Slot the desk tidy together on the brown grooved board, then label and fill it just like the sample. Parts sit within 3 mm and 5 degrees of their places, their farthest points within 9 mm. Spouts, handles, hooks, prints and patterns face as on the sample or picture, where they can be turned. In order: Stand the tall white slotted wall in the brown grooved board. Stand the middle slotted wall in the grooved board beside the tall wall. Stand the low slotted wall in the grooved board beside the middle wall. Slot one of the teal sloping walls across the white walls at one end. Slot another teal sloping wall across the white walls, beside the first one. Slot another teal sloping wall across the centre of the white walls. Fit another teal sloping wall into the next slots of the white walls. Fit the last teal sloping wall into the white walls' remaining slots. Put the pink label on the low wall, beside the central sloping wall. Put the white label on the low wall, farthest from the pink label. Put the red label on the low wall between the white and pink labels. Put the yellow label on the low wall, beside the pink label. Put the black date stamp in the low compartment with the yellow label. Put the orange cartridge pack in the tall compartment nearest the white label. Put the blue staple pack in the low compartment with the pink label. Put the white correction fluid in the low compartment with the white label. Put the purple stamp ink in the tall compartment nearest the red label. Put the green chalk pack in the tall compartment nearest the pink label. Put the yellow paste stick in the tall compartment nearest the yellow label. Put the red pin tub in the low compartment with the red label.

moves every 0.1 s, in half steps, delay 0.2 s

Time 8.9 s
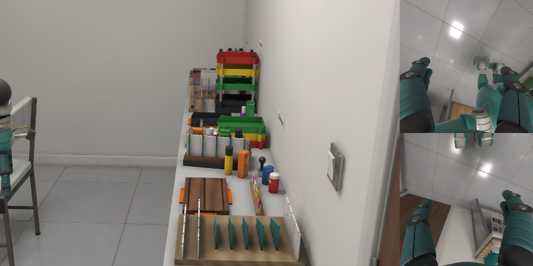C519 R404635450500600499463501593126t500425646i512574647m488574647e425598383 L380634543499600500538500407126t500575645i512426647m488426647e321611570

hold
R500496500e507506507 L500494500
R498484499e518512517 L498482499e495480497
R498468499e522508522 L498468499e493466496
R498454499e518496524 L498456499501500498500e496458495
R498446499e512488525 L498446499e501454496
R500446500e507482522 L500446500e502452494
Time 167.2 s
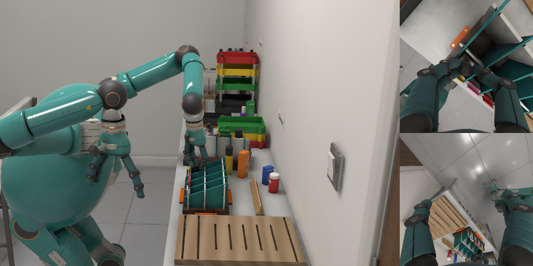C519 R453633535500600500413500550126t500425645i512574646m488574646e384601528 L505669657509599513565504424022t500520645i512481647m488481647e493584719

L500464500
L502458501500502500500t500504500i500496500m500496500
L507468504500514500500i500496500m500496500
L513482509500526500500m500496500e493490514
L517492511499534502500t500502500e497500519
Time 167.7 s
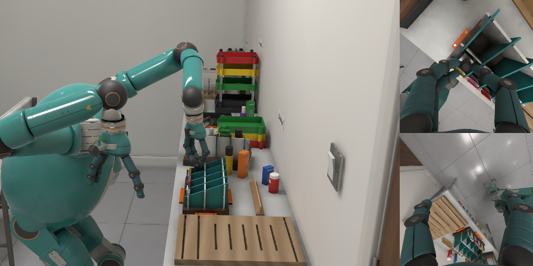C519 R453633535500600500413500550126t500425645i512574646m488574646e384601528 L505661657509599513564504423024t500521645i512480647m488480647e492581720

L519494511499536502500
L521496512499538502500
L521496512497538501500
L518496512499538502500
L518496512500538500500
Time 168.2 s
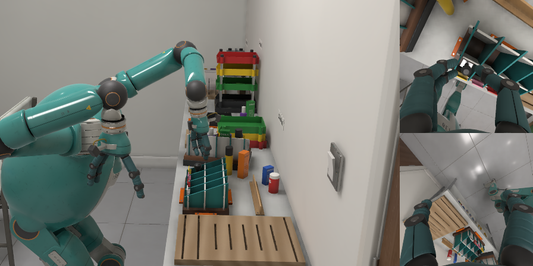C519 R453633535500600500413500550126t500425645i512574646m488574646e384601528 L510658660511599508538504408031t500525645i512477647m488476647e491582726

L521496512500538500500
L521496512499538502500
L519496511501540503500
L519496511502540501500e499506516
L521496512500538500500e498504513
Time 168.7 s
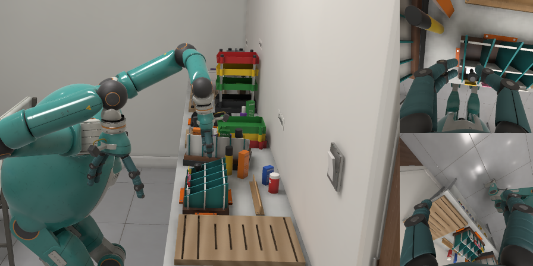C519 R453633535500600500413500550126t500425645i512574646m488574646e384601528 L515657663512599503503503400031t500525645i512477647m488476647e492586732

L521496512499538502500
L521496512501538503500
L518496512502538501500
L519496511502538501500
L519496511502538501500
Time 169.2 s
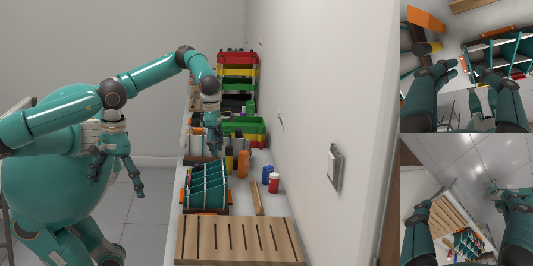C519 R453633535500600500413500550126t500425645i512574646m488574646e384601528 L522656666510599499463503407031t500525645i512477647m488476647e492589737

L521496512501538503500
L521496512501540503500
L521496512502540501500
L519496511501538498500
L519496511502538501500e501504503
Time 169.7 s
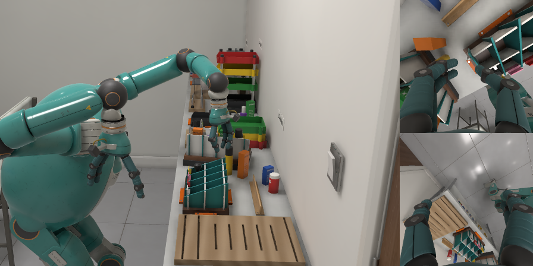C519 R453633535500600500413500550126t500425645i512574646m488574646e384601528 L527655669507600496432502427031t500525645i512477647m488476647e493592739

L521496512502538501500e500500500
L521496512503538499500e502506501
L519496511503538499500e504512501
L519496511502540501500e504508498
L519496511502540501500
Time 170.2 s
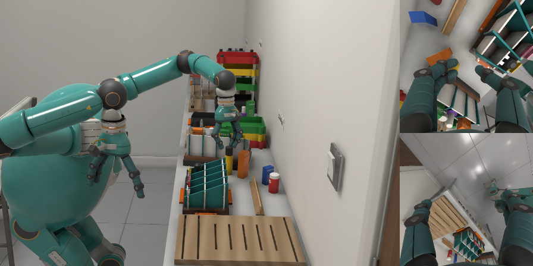C519 R453633535500600500413500550126t500425645i512574646m488574646e384601528 L532654672505600496410503456031t500525645i512477647m488476647e493594740

L521496512503538499500
L521496512503538499500
L519496511503538499500
L519496511503538499500
L519496511503538499500
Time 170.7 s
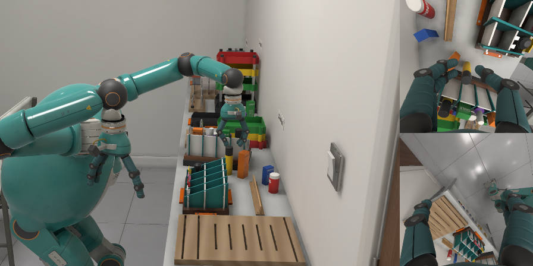C519 R453633535500600500413500550126t500425645i512574646m488574646e384601528 L537653675503600496401503487031t500525645i512477647m488476647e494596739

L519496511503538499500
L521496512503538499500
L522496510503538499500
L519498511503538499500
L519500511501538498500
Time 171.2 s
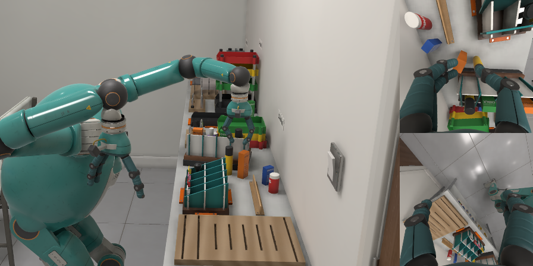C519 R453633535500600500413500550126t500425645i512574646m488574646e384601528 L543652678502600497404502527031t500525645i512477647m488476647e495598737

L518504509501534498500
L514510507503528499500
L509518504501518498500
L503522502501508498500e502504501
L501516503e499498502
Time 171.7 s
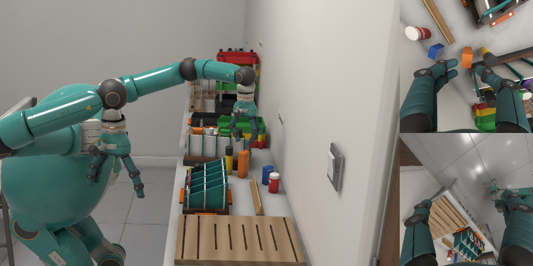C519 R453633535500600500413500550126t500425645i512574646m488574646e384601528 L548653681502600498417502555031t500525645i512477647m488476647e496601736

L500506500
hold
hold
L500510500
L499522502
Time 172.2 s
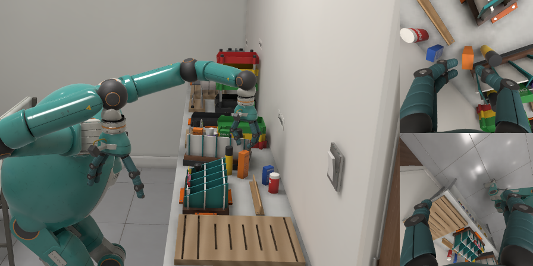C519 R453633535500600500413500550126t500425645i512574646m488574646e384601528 L548656681502600499418503557031t500525645i512477647m488476647e496601737

L497530501
L498530499
L500528500
L500522500
L500514500
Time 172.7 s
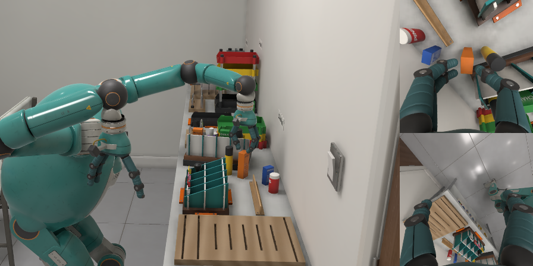C519 R453633535500600500413500550126t500425645i512574646m488574646e384601528 L548662681502600499418503557031t500525645i512477647m488476647e497604737

hold
hold
Lt500496500i500505500m500505500
Lt500495500
Li500506500m500505500
Lt500495500i500506500m500506500
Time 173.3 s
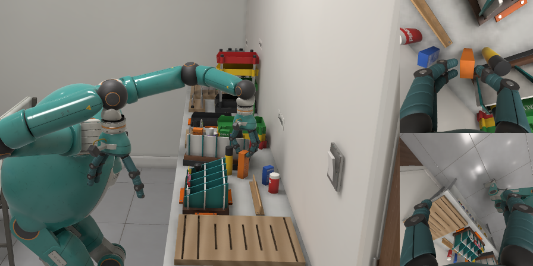C519 R453633535500600500413500550126t500425645i512574646m488574646e384601528 L548665681502600499418503556030t500524645i512477647m488477647e497605738

Lt500501500i500501500m500503500
Lt500496499i500503499m500503499
Lt500492497i500505498m500505498
Lt500488496i500507497m500507497
Li500507497
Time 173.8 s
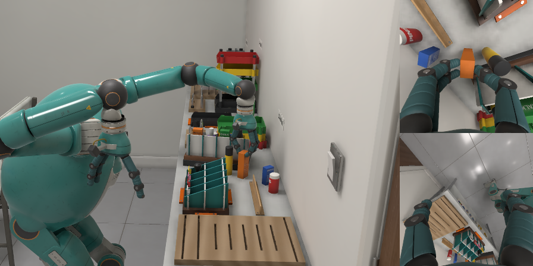C519 R453633535500600500413500550126t500425645i512574646m488574646e384601528 L548664681502600499418503556023t500522646i512482647m488482647e497605738

L500494500i500508497m500508497
L500486500
L500482500
L500484500
hold
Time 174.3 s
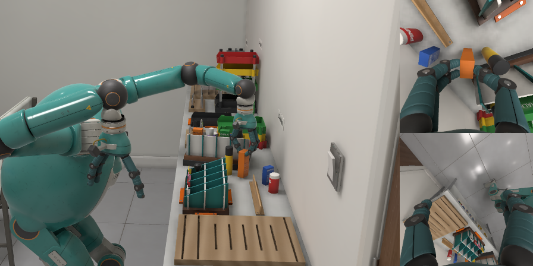C519 R453633535500600500413500550126t500425645i512574646m488574646e384601528 L548663681502600499418503557021t500520645i512482646m488482646e497604737

hold
L500500500
hold
L500496500
L499486497
L497474491499498502500
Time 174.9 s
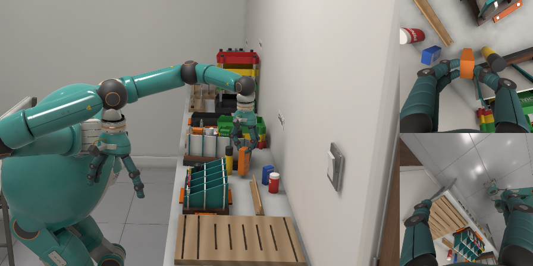C519 R453633535500600500413500550126t500425645i512574646m488574646e384601528 L548661681502600499418503556021t500520645i512482646m488482646e497603737

L488458475499492502500
L480442458500484500500
L475428444500480500500
L471422435500478500500
L467428427502476501500
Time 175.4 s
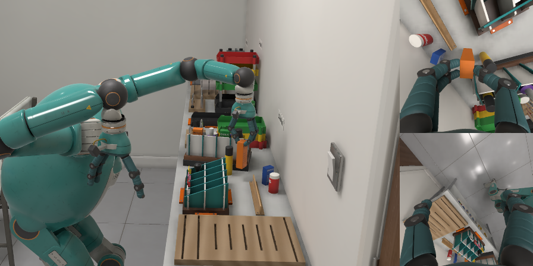C519 R453633535500600500413500550126t500425645i512574646m488574646e384601528 L544648673502600498412502548021t500520645i512482646m488482646e496597731

L463438419502476501500e494460433
L459458410500476500500e495468429
L458478404500476500500e493478428
L456492401500476500500e491484424
L454496399498476499500
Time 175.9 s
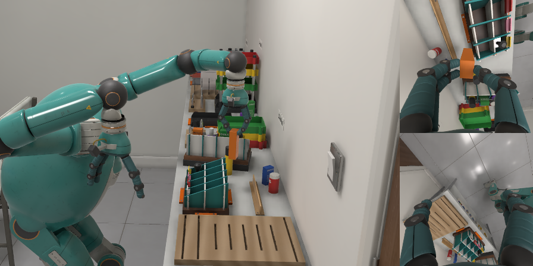C519 R453633535500600500413500550126t500425645i512574646m488574646e384601528 L535634652502600500404502529021t500520645i512482646m488482646e495589717

L454498399497478501500
L455500402499478502500
L459502410500480500500
L467506427500484500500
L480514455498490499500
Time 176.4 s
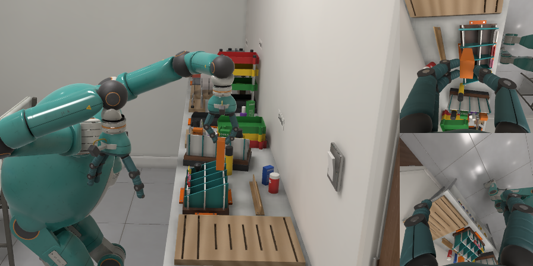C519 R453633535500600500413500550126t500425645i512574646m488574646e384601528 L523633625502600500400502507021t500520645i512482646m488482646e492586695

L491520482
L499516497500498500500
hold
hold
hold
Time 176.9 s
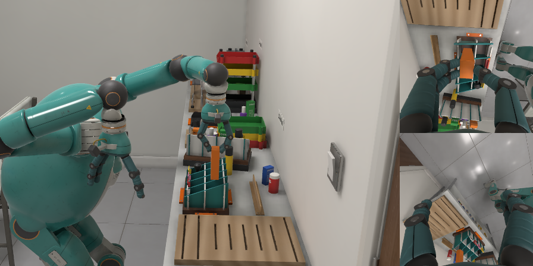C519 R453633535500600500413500550126t500425645i512574646m488574646e384601528 L519637617502600500400502500021t500520645i512482646m488482646e489588685

L500508500500502500500
L501520498
L501536498
L500546500
L502550501
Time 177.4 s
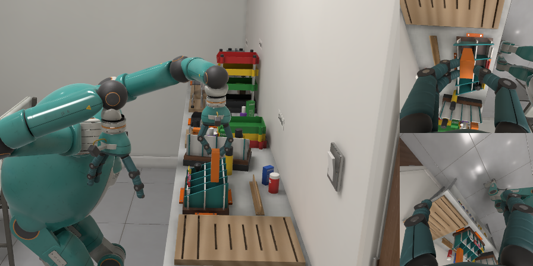C519 R453633535500600500413500550126t500425645i512574646m488574646e384601528 L519640617502600500400502501021t500520645i512482646m488482646e490589686

L500552500
L500554500
L500552500
L501542498
L500532500e503508499
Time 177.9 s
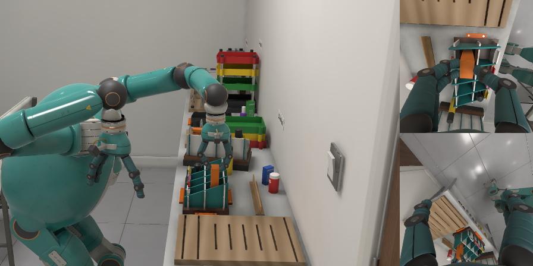C519 R453633535500600500413500550126t500425645i512574646m488574646e384601528 L519655617502600500400502501021t500520645i512482646m488482646e494597687

L500522500
L500514500
hold
hold
Li500507498m500506498
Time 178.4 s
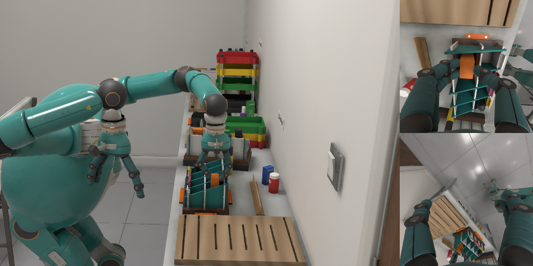C519 R453633535500600500413500550126t500425645i512574646m488574646e384601528 L519661617503600500400503501022t500521645i512481647m488481647e494598687

Lt500492498i500505499m500505499
Lt500494498m500504499
Lt500496498i500503499m500503499
Lt500498500i500501500m500501500
Lt500501500i500499500m500499500
Lt500502500i500498500m500498500
Lt500503500i500497500m500497500
hold
Li500497500m500497500
hold
L500498500
L500488500
L500476500
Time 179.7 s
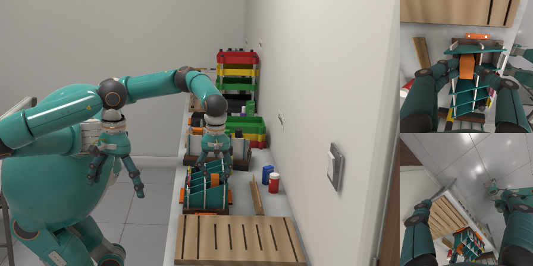C519 R453633535500600500413500550126t500425645i512574646m488574646e384601528 L519661617502600500400502501030t500524645i512477647m488477647e494599687

L501466503500502500500
L503464509500506500500t500501500i500499500m500499500
L507474526499516497500
L508490542499528497500
L509498552499534497500t500501500
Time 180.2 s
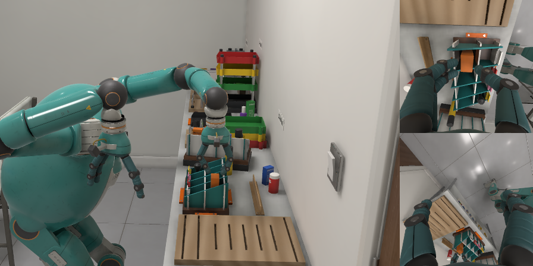C519 R453633535500600500413500550126t500425645i512574646m488574646e384601528 L519654618502600500400502503030t500524645i512477647m488477647e493596688

L508500556499534497500
L508500556498536496500
L510500557498536496500
L511498556499536497500
L511500556499536497500
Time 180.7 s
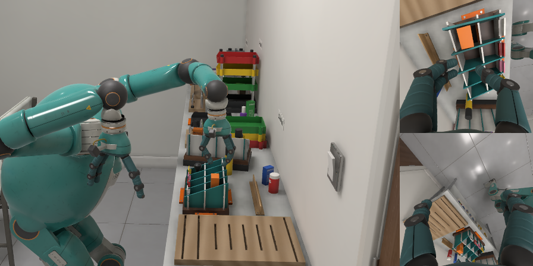C519 R453633535500600500413500550126t500425645i512574646m488574646e384601528 L522653633506600497407506536032t500525646i512476647m488476647e497595708

L511500556499536497500e499498559
L510500557498536496500
L510500557498536496500
L509500554499534497500
L509498547499530497500
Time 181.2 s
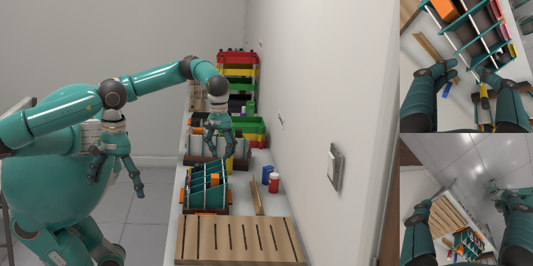C519 R453633535500600500413500550126t500425645i512574646m488574646e384601528 L525653646507600494423510563032t500525646i512476647m488476647e497595721

L508500539498526499500
L505500528498518499500
L504500519500512500500
hold
hold
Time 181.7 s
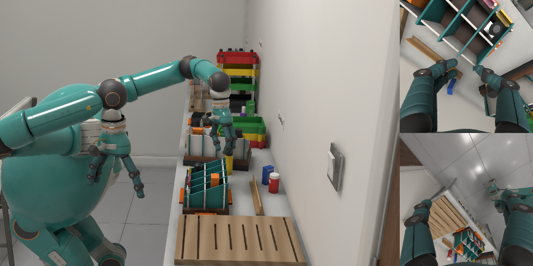C519 R453633535500600500413500550126t500425645i512574646m488574646e384601528 L527653658507599490442512580032t500525646i512476647m488476647e496597734

L500500500500500500500
hold
B501500500
B508504500
B521511500
B535518500
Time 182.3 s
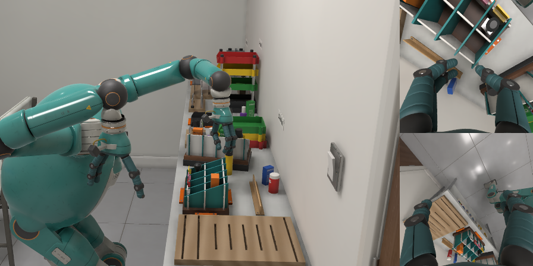C519 R453633535500600500413500550126t500425645i512574646m488574646e384601528 L527653659507599490444512582032t500525646i512476647m488476647e496598735

B544522500
B548523500
B544522500
B535517500
B522511501
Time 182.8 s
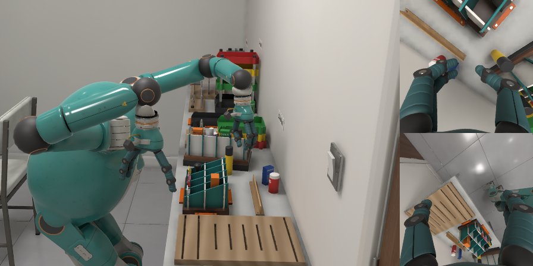C519 R474633545500600500413500550126t500425645i512574646m488574646e402601537 L549653670507599490444512582032t500525646i512476647m488476647e515598744

hold
hold
hold
hold
hold
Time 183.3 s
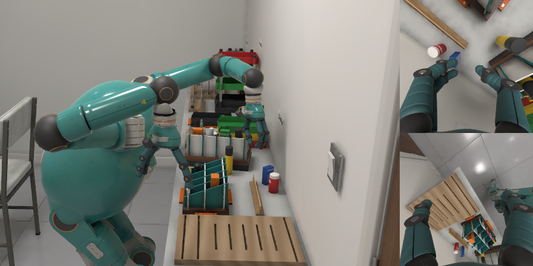C519 R481633548500600500413500550126t500425645i512574646m488574646e413601542 L556653673507599490444512582032t500525646i512476647m488476647e525597749

hold
hold
L509504494
L522510488
L535518480
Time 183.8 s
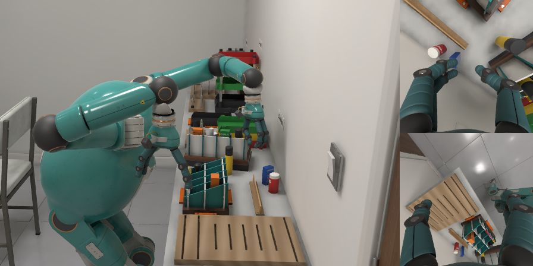C519 R482633549500600500413500550126t500425645i512574646m488574646e413601542 L557653673507599490444512582032t500525646i512476647m488476647e525598748

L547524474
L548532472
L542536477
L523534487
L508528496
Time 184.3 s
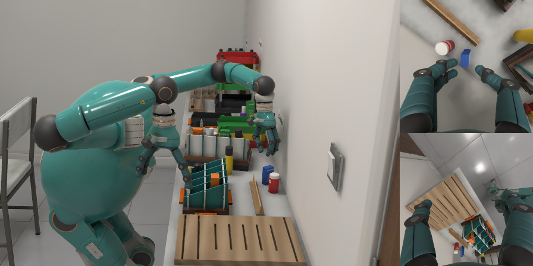C519 R482633549500600500413500550126t500425645i512574646m488574646e413601542 L568660667506599490444512582032t500525646i512476647m488476647e529603738

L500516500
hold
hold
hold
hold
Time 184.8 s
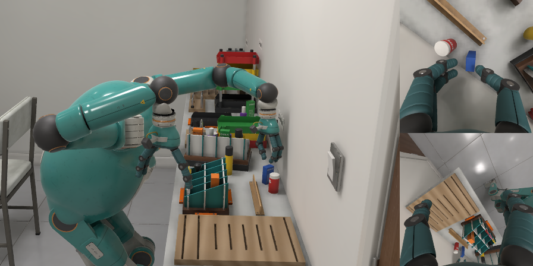C519 R482633549500600500413500550126t500425645i512574646m488574646e413601542 L569664666507599490444512582032t500525646i512476647m488476647e529605738

hold
L502500504504500498500
L502500508509500494500
L503498514512500489500
L504498519514500486500
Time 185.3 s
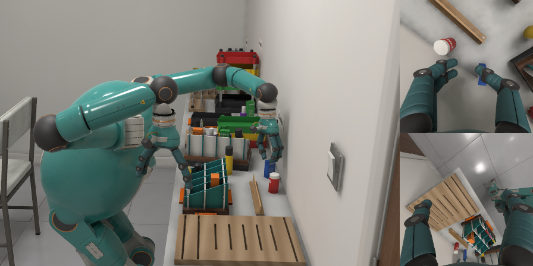C519 R482633549500600500413500550126t500425645i512574646m488574646e413601542 L569664667509599493444511582032t500525646i512476647m488476647e529605737

L505500528518502481500
L507500533523500477500
L505500535526500476500
L505504532524500475500
L505510528522500478500
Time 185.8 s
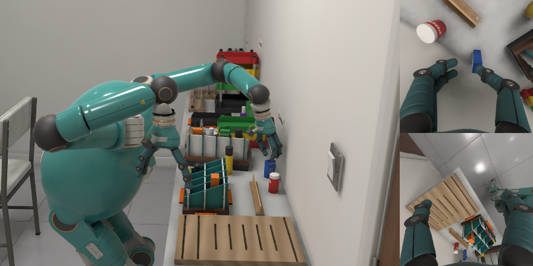C519 R482633549500600500413500550126t500425645i512574646m488574646e413601542 L571664675525596509446506584032t500525646i512476647m488476647e528601738

L505514525517498482500e498490492
L503520514509498489500
L499524504
L499518502
hold
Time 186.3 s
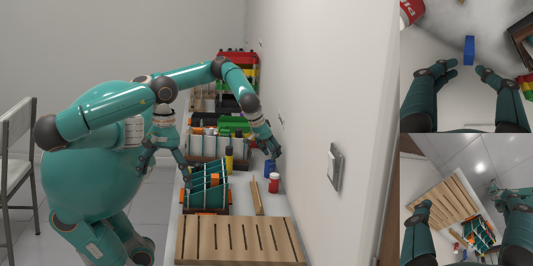C519 R482633549500600500413500550126t500425645i512574646m488574646e413601542 L573667681540589523446502584032t500525646i512476647m488476647e527598737

hold
hold
L500510500
L501518503
L501526503
L501528503502498501500
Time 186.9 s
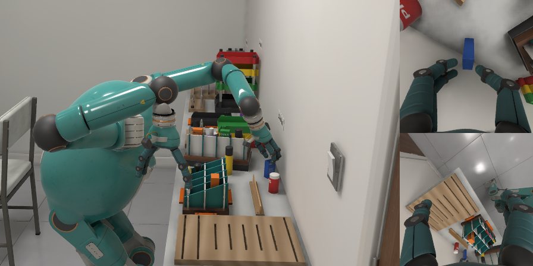C519 R482633549500600500413500550126t500425645i512574646m488574646e413601542 L572671681539589523446502584032t500525646i512476647m488476647e528600737

L499528502
L500522500500500500500
hold
hold
hold
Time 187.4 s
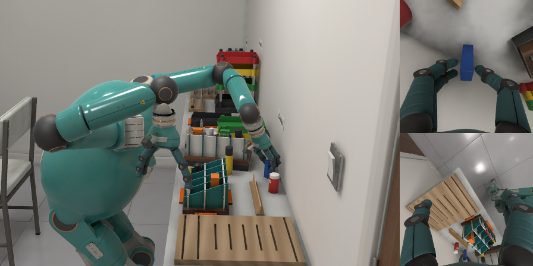C519 R482633549500600500413500550126t500425645i512574646m488574646e413601542 L573677682539589524445501584032t500525646i512476647m488476647e529603736

L500500500t500495500i500506500m500505500
hold
Lt500495500m500505500
Lt500495500i500506500m500505500
Lt500495500i500506500m500505500
Lt500495500i500506500m500505500
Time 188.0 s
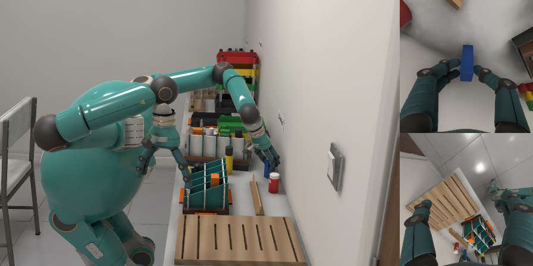C519 R482633549500600500413500550126t500425645i512574646m488574646e413601542 L573677682539589524445502584021t500520646i512482647m488481647e529603736

Lt500499499i500502499m500501499
Lt500495498i500504498m500503499
Lt500491497i500507497m500506498
Lt500489496i500508497m500508497
L500496500i500508497
L500490500i500509497
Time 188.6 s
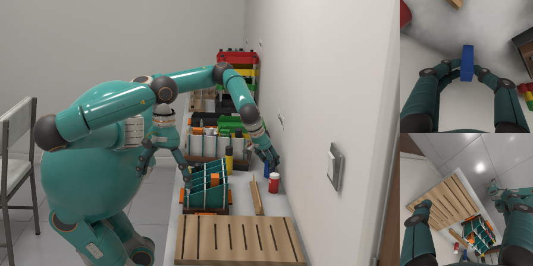C519 R482633549500600500413500550126t500425645i512574646m488574646e413601542 L573677682539589524445502584018t500518646i512484647m488483647e529603736

L500484500t500490496
L500484500
L499486497
hold
L500498500
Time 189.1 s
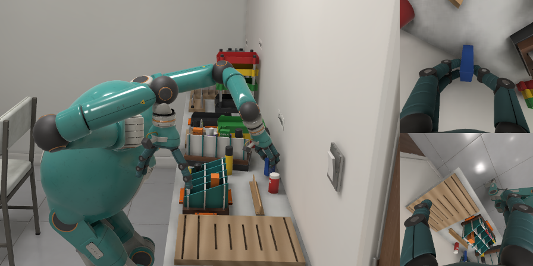C519 R482633549500600500413500550126t500425645i512574646m488574646e413601542 L573674682539589524445502584017t500518645i512484647m488484646e528602737

hold
hold
L498494499500496500500
L497488498500492500500
L493490496500484500500
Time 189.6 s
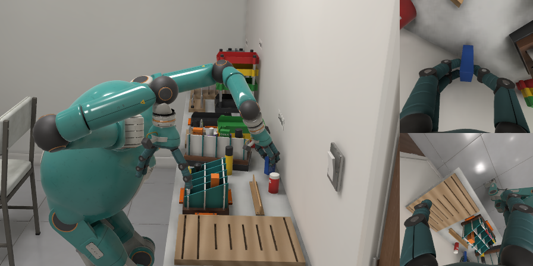C519 R482633549500600500413500550126t500425645i512574646m488574646e413601542 L572673682539589524445501584017t500518645i512484647m488484646e528601736

L491498496500476500500
L487502494500470500500
L486502493500464500500
L486502493500462500500
L486504493500462500500
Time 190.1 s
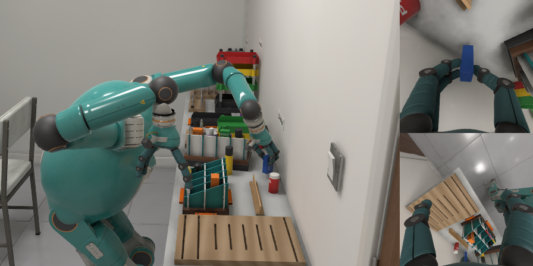C519 R482633549500600500413500550126t500425645i512574646m488574646e413601542 L570672681534589530432502573017t500518645i512484647m488484646e529601732

L484504494500462500500
L486504493500462500500
L486504493500464500500
L484504494500464500500
L484504494500462500500
